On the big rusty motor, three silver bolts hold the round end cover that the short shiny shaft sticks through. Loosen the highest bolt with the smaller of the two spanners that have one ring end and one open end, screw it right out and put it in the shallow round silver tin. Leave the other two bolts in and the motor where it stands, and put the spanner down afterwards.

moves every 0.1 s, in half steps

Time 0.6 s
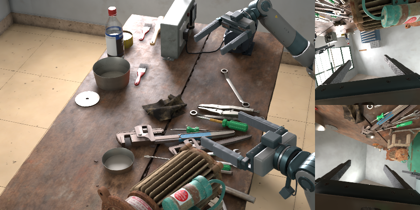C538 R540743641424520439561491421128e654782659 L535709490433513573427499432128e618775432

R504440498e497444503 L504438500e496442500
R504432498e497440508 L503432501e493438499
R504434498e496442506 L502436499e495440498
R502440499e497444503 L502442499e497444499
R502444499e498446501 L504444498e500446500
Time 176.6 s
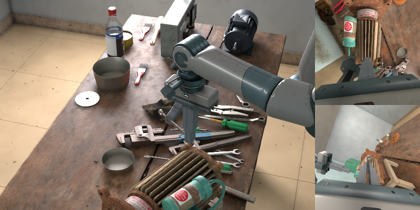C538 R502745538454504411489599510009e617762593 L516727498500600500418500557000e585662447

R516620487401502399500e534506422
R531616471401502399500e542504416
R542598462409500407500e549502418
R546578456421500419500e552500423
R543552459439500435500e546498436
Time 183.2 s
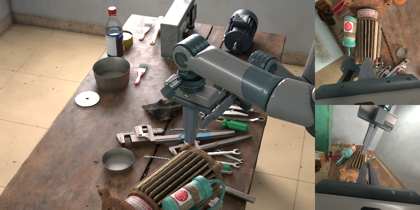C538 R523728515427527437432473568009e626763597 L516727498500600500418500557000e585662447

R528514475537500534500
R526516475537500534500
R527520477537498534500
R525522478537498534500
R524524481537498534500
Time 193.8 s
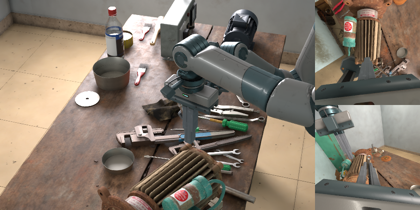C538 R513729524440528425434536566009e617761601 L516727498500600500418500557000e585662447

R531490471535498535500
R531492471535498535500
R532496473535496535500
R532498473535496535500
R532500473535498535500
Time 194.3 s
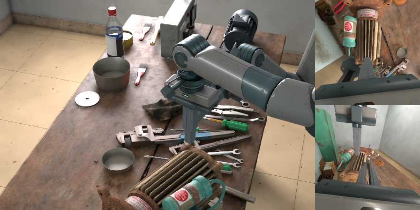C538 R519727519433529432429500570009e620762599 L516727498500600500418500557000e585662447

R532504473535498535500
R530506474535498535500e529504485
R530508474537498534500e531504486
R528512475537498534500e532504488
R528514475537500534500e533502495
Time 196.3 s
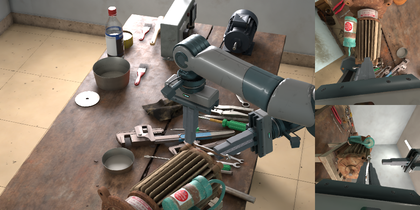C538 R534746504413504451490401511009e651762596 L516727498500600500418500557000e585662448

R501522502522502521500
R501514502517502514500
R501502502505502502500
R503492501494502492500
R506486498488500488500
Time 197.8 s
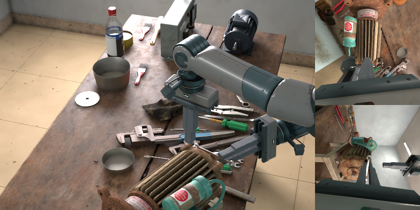C538 R537747501412503452492401508009e656761593 L516727498500600500418500557000e585662447

R511468510476502475500
R505446517457502457500
R490432522443500444500
R471418532426500425500
R456412543414500413500
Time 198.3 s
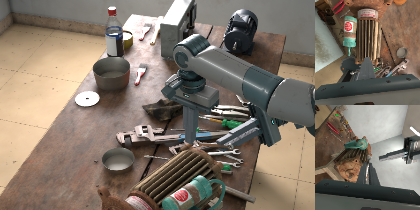C538 R537739505414513451468411533009e647763594 L516727498500600500418500557000e585662448

R445418554406498405500
R438432564406498404500
R432454573406498404500
R425472578406498404500e395488524
R422498582403500403500e426488526
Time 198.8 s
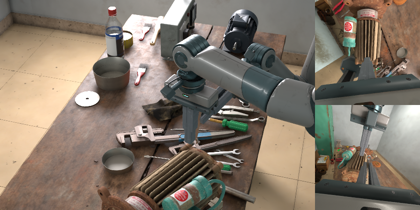C538 R521725519433530432428497570009e620763596 L516727498500600500418500557000e585662447

R422520582400500402500e451492517
R427546578400502400500e474496505
R435566570400502400500e488500488
R448586555400502400500e500502470
R461602541400502400500e507506456
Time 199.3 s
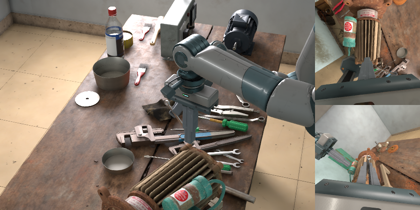C538 R505736535452516414462584537009e614762597 L516727498500600500418500557000e585662447

R480612524400502400500e516506441
R494618507399502398500e522506431
R514618487401502397500e534506422
R531616471401502399500e542504416
R543598459410500408500e549502418
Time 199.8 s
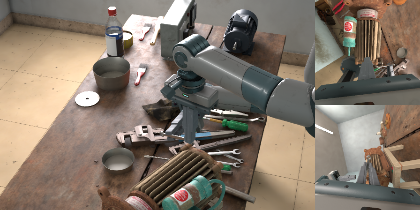C538 R504760536452486413533588467009e621763583 L516727498500600500418500557000e585662447

R548578455421500419500e552500423
R543554459439500435500e546498436
R538536466454500450500
R522518475472500471500
R507506482485500485500
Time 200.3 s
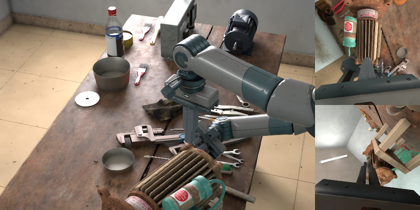C538 R512772528442473423565543437009e631763570 L516727498500600500418500557000e585662447

R499498487
R495496489
hold
hold
hold
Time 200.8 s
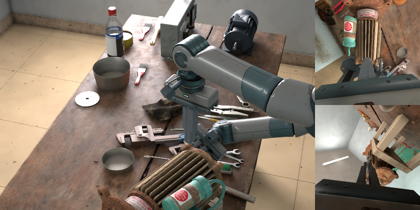C538 R511773526442473424566539436009e630762568 L516727498500600500418500557000e585662447

hold
R505492496
R508488492498498501500
R509484492
R509482492e508502508
R509482492e510502513
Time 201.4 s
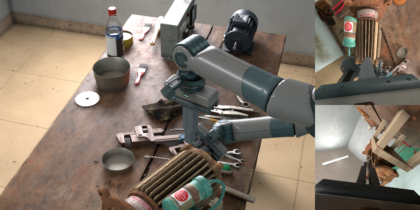C538 R512771525442472423566539436009e632763568 L516727498500600500418500557000e585662447

R508484494501500502500e508502518
R504486498504500505500e500502515
R499488503507500510500e491502515
R496484506512500517500e480502515
R493482509516500521500e475502517
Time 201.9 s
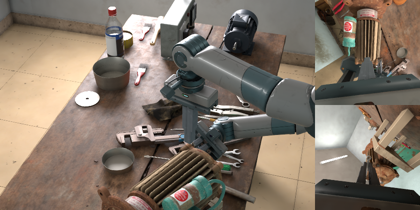C538 R512769526443473422564544437009e632763572 L516727498500600500418500557000e585662447

R490476513523498527500e469502524
R485472515530498533500
R485468515534498538500
R485466515534500538500
R487460515532500538500
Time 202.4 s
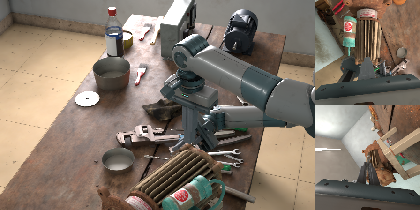C538 R508766529448479417553569450009e627764578 L516727498500600500418500557000e585662447

R488458512532500538500
R490456511532498538500
R491456508532498538500
R494456507532498538500
R495456504532498538500
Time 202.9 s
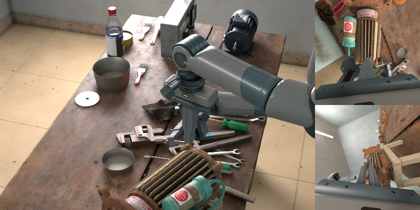C538 R505759533452488413532590470009e622764585 L516727498500600500418500557000e585662447

R499456503532498538500
R500456500531498537500
R502456499533498536500
R505456496533496536500
R507456495534496538500e480496520
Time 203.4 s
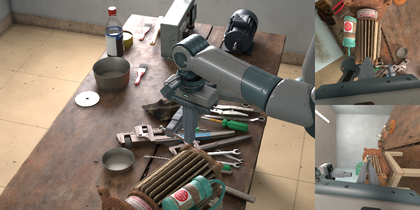C538 R503751534454498411507600495009e619763592 L516727498500600500418500557000e585662447

R508456494531496537500
R509458492531498537500
R513458490533498536500
R514458487533498536500
R516460487533496536500
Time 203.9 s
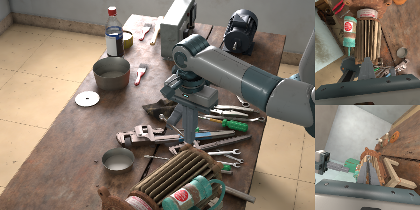C538 R504743534453509412481596520009e617762596 L516727498500600500418500557000e585662447

R517462484533496536500
R519464483533496536500
R521464482533496536500e491496510
R522466481533498536500e492498508
R524468479533498536500e492498508
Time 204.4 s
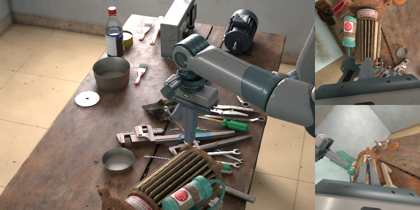C538 R506736531450518415458581542009e616761600 L516727498500600500418500557000e585662447

R525470478533498536500e493498509
R525472478533496536500e494498507
R527476477532496534500
R526478475534498533500
R528480475535498535500
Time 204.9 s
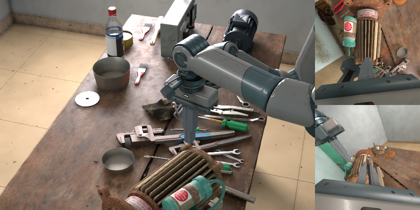C538 R510731527445525421441555559009e615761601 L516727498500600500418500557000e585662447

R530482474535498535500
R530484474533498536500
R532486473532498534500
R532490473535496535500
R531492471535496535500e510504489
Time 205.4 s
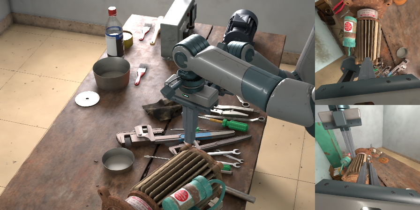C538 R515728522437529428431522569009e617762600 L516727498500600500418500557000e585662447

R532494473535498535500e514504487
R532498473535498535500e518504486
R532500473535498535500
R532502473535498535500
R532506473535498535500
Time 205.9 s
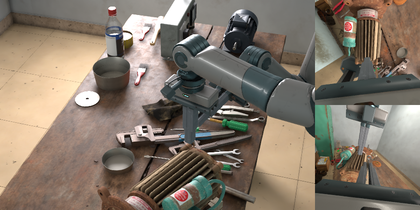C538 R521728517430529435430487570009e622763597 L516727498500600500418500557000e585662447

R530508474537498534500
R530512474537498534500
R528514475537498534500
R528516475537498534500
R527518477537500534500
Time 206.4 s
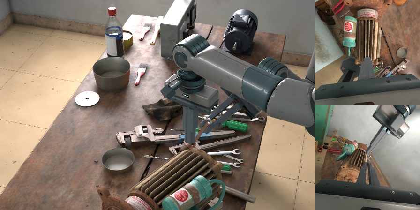C538 R526730512423526442437453562009e629763596 L516727498500600500418500557000e585662447

R525522478538500536500
R524524479538500536500
R522526481537498534500
R521528482537498534500
R520528485537500534500
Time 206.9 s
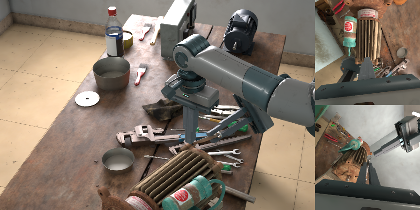C538 R531735507417519448453425547009e638763597 L516727498500600500418500557000e585662448

R518530486538500536500
R516532487537500534500
R513534490537500534500
R511534491537500534500
R510536493538500536500
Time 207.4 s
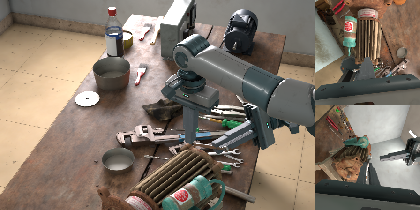C538 R533740505414511451473408528009e646762597 L516727498500600500418500557000e585662448

R507536497537502534500
R506532498533502531500
R503528501529502527500
R501520502522502521500
R501514502517502514500
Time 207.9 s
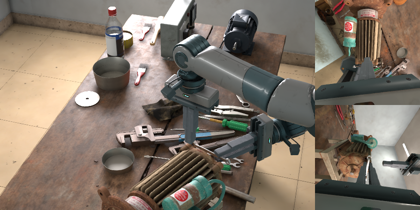C538 R535748503412501452497400504009e654761595 L516727497500600500418500557000e585662448

R501502502505502502500
R503492501494502492500
R506486498488500488500
R510486493489500490500
R517490488
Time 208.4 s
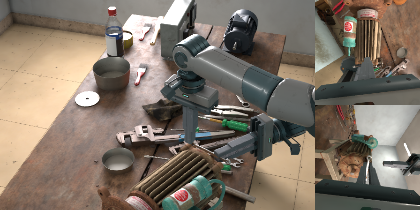C538 R535747503412503453493400506009e653762595 L516727498500600500418500557000e585662448

R520494485
R516496487
R509500492
hold
hold
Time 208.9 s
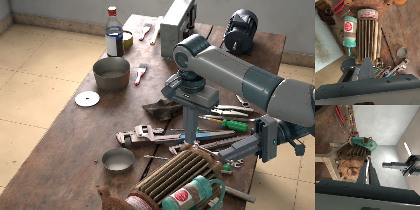C538 R537747501412503453492401508009e655761593 L516727497500600500418500557000e585662447

hold
hold
R507484506489500490500
R511468510476502475500
R505446517457502457500
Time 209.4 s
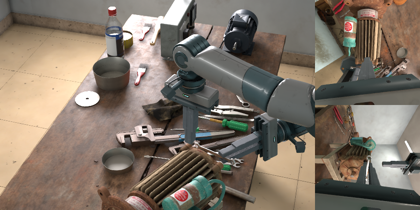C538 R538745502412506453487402513009e654761594 L516727498500600500418500557000e585662448

R492432521445500443500
R474420531427500427500
R459414542415498415500
R445420554409498407500
R438430564406498405500e363500492
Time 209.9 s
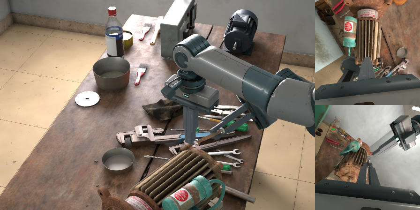C538 R531730510420524445443441557009e635764594 L516727498500600500418500557000e585662448

R431452572406498405500e376494506
R427470578406500404500e397490519
R424496581403500403500e422488525
R422518582402500401500e446490521
R427544578400500402500e471494508
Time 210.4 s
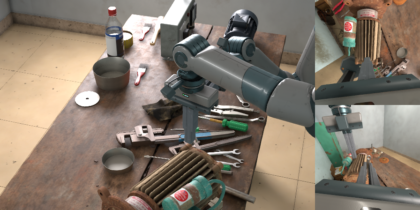C538 R514726526442529424433535565009e615762598 L516727498500600500418500557000e585662447

R433564571400502400500e485498491
R446584556400502400500e501502471
R458600544399502398500e507504456
R476612526400502400500e516506441
R493618509401502399500e521506432
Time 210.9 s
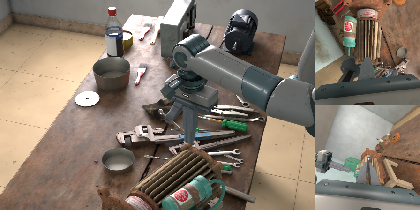C538 R503745538456505411488599511009e615762592 L516727498500600500418500557000e585662447

R513620490401502399500
R529616472401502399500
R542600460409502407500
R548580455420500417500
R543556459436500434500
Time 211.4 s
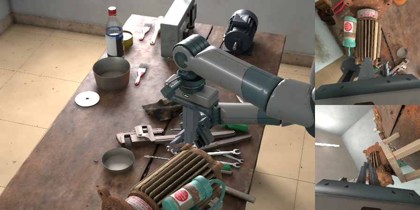C538 R508767533448477418552568448009e625763576 L516727498500600500418500557000e585662447

R537538464452500449500
R524520474469500468500
R509508481
R501500487
R497496488499498498500
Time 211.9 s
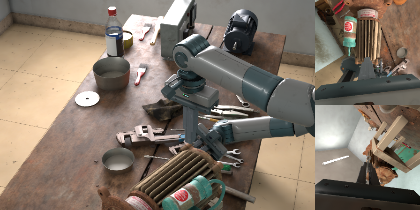C538 R512773527442472424565540436009e631762569 L516727498500600500418500557000e585662447

hold
R500496496
hold
hold
R505492496
R508486494
